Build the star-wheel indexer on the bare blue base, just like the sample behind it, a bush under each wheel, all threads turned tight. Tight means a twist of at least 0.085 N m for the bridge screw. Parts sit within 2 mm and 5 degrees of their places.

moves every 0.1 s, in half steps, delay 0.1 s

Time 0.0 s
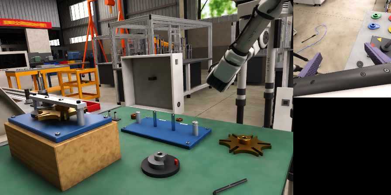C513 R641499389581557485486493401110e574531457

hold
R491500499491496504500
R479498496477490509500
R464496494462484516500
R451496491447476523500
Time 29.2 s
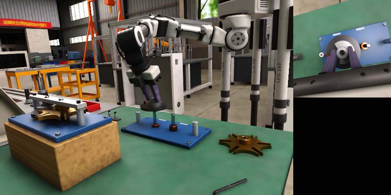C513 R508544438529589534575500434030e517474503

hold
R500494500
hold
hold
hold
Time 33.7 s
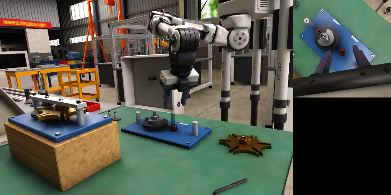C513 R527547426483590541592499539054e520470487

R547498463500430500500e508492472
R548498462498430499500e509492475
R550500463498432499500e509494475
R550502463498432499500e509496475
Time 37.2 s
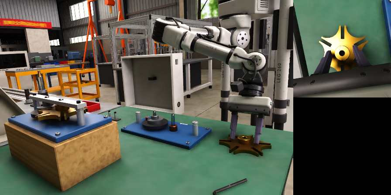C513 R570569395475591468421500561054e522482470

R500502500500500500460
R500502500500500500460
R500502500501498498460
hold
R500500500500500500460
hold
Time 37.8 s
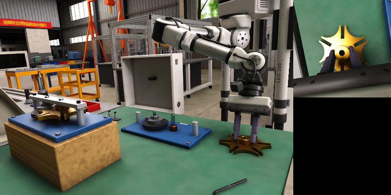C513 R570569395476591468420500560034e522482470

R500496500
R497476501500498500500e500476507
R491450504500496500500
R473422516498494499500
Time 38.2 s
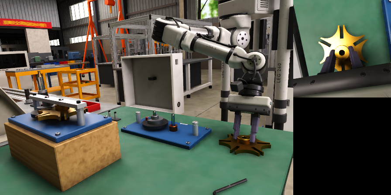C513 R570567395476592468420500560033e522478472

R454410532499492502500
R431416542499492502500
R421434547499492502500
R413450552499492502500e485500628
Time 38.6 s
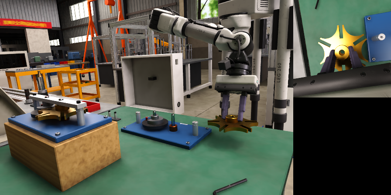C513 R559551402478592467417500556033e519467493

R410460557500492500500
R406470559500492500500
R406478559499492502500
R407490557499492502500
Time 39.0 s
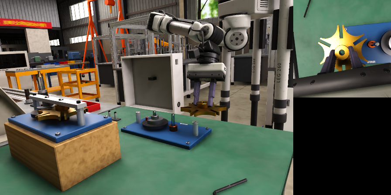C513 R540544414480592465413500550033e519469519

R411504555499492502500e518512587
R434518541500492500500e513516562
R461524525e506516532
R486516510500498500500e501510513
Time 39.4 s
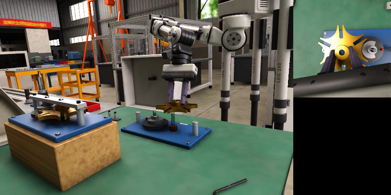C513 R524547424482592464411500545033e522473532

Re501502503
R502496501
hold
R501496503499502502500
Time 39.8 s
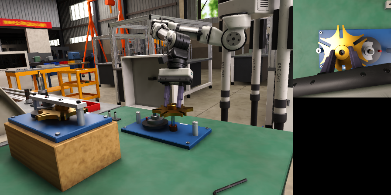C513 R523549424482592464411500545033e522473533

R501496503499508502500
R501498503499514502500
R502500501500512500500
R502502501
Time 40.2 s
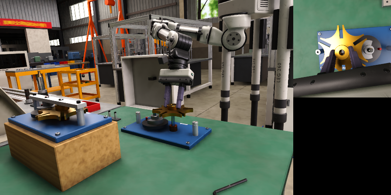C513 R522549425479591465414499551033e521473532

R502506501
R502510501
R502518501
R502522501
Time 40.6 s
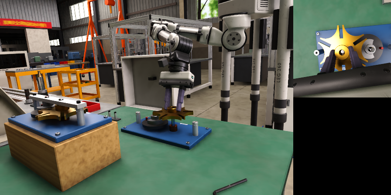C513 R523552425479591466414499551033e521475531

R502522501e498508496
R502514501
hold
R500498500
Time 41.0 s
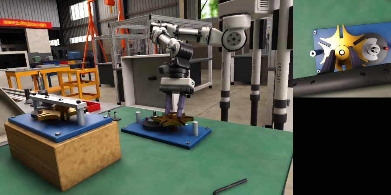C513 R523557425479592466414500551033e520477530

hold
hold
R502498501
R502502501
R502510501
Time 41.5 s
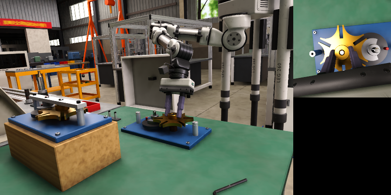C513 R523557424479591466414500551033e520478530

R502512501
R502512501
R500508500
hold
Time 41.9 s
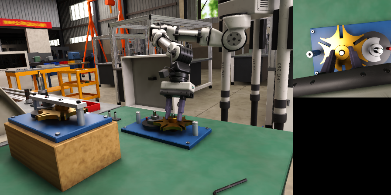C513 R523561424479591466414500551033e520480530

hold
R500502500500502500521
hold
R500502500500500500500
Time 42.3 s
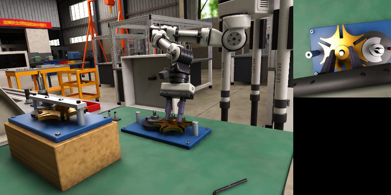C513 R523561424479591466415500552033e519480530

hold
hold
hold
R502496501500500500538
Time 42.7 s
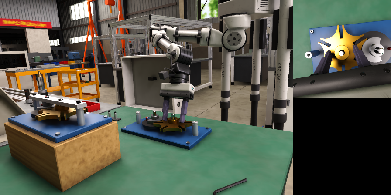C513 R523561424479591466414500552054e520480530

R500476500500502500500
R492454502503508499500
R460444510505528496500
R426450520510550492500e505462492
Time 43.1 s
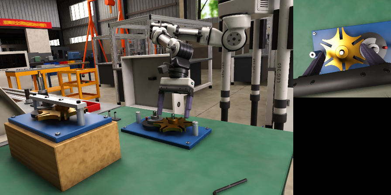C513 R520553425477592469419500559092e521475530

R403464526509560489500e504468486
R396478526509562489500
R393488527507562488500
R393494527507562485500
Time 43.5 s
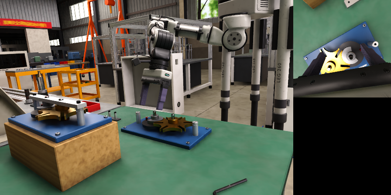C513 R498548431475596486453500588092e520472527

R393498527504562486500
R396500526504562486500e489512465
R397504525502562485500e490512460
R395506524501562487500
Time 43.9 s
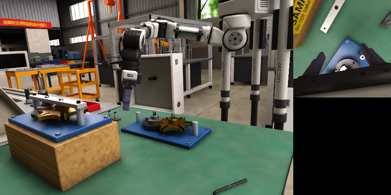C513 R476548436483599499497500600092e518475520

R395510524499562487500
R398516523497562486500
R399522521494562487500
R404528517493560489500e493540425
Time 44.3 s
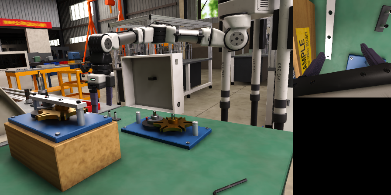C513 R455551441495600502541500591092e515483508

R428534513495548492500e498534432
R455532507496532495500e501534453
R481520504498516499500
R493508500
